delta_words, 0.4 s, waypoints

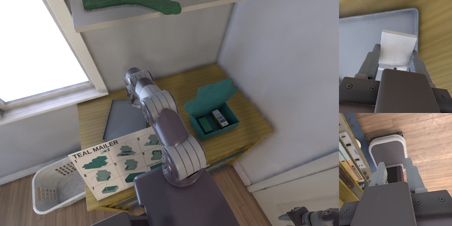R 470 764 -22, -6 100 -3, 36 -1 -93, 38. L -204 814 632, 2 100 7, 95 0 -30, 55. Base. Head 68 56. Camera 888, 0 83 56, 100 0 0

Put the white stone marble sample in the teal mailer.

R right 1 near 1 tipaway 0 L right 138 up 34 near 81 tipnear 3 ccw 23 close 10 B500500500
